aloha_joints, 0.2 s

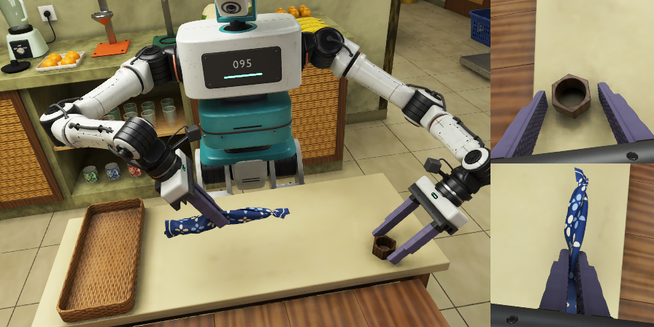R joints 81 40 -72 92 105 -81 -46, 490 -88 125, -5 50 -87, 100 10 0, 10. L joints 44 50 -35 71 103 -86 -79, 521 276 20, 6 -71 -71, -100 -8 0, 68. Torso joints 280. Base. Camera 1141 -35 694, -83 2 -55, 7 99 -8
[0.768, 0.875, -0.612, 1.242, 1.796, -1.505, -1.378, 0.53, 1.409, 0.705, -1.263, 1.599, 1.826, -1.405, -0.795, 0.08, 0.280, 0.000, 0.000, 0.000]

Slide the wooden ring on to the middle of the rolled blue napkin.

[0.768, 0.875, -0.612, 1.241, 1.796, -1.505, -1.378, 0.48, 1.409, 0.705, -1.263, 1.599, 1.827, -1.406, -0.795, 0.05, 0.280, 0.000, 0.000, 0.000]
